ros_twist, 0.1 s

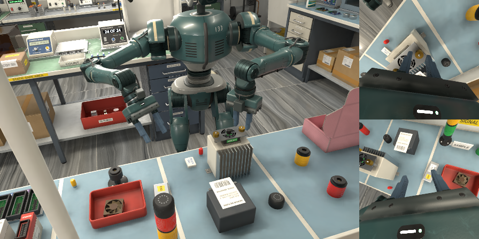R 569 -251 227, 51 40 -76, 63 -78 1, 60. L 522 59 196, 0 1 -100, 70 71 0, 34. Base. Camera 1288 -219 756, -83 6 -55, 11 99 -5

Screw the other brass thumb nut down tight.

right_twist: {linear: {x: 0.000, y: 0.000, z: 0.000}, angular: {x: 0.00, y: 0.00, z: 0.00}}
right_gripper: {position: 0.060}
left_twist: {linear: {x: 0.008, y: -0.051, z: 0.080}, angular: {x: 0.00, y: 0.01, z: 1.16}}
left_gripper: {position: 0.034}
cmd_vel: {linear: {x: 0.000, y: 0.000}, angular: {z: 0.00}}
